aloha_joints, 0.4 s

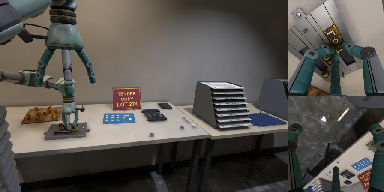R joints 120 35 -82 101 -114 140 108, 421 -166 411, 0 0 -100, 0 100 0, 142, tips 0 -82 147, 71 41 147, -71 41 147. L joints 61 59 -70 115 -136 106 -80, 420 292 50, -2 -8 -100, -17 -98 8, 10, tips 0 23 148, 6 -6 145, -6 -6 145. Torso joints 410. Base. Camera 415 -653 519, 42 86 -29, 90 -43 6
[1.062, 1.033, -1.225, 2.011, -2.373, 1.856, -1.402, 0.07, 0.000, 0.023, 0.148, 0.006, -0.006, 0.145, -0.006, -0.006, 0.145, 2.091, 0.619, -1.432, 1.758, -1.988, 2.441, 1.889, 1.00, 0.000, -0.082, 0.147, 0.071, 0.041, 0.147, -0.071, 0.041, 0.147, 0.410, 0.000, 0.000, 0.000]

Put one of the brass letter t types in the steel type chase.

[1.043, 1.028, -1.229, 1.995, -2.380, 1.832, -1.402, 0.00, 0.000, -0.005, 0.134, -0.006, 0.010, 0.134, 0.005, 0.011, 0.134, 2.091, 0.619, -1.432, 1.758, -1.988, 2.441, 1.889, 1.00, 0.000, -0.082, 0.147, 0.071, 0.041, 0.147, -0.071, 0.041, 0.147, 0.410, 0.000, 0.000, 0.000]
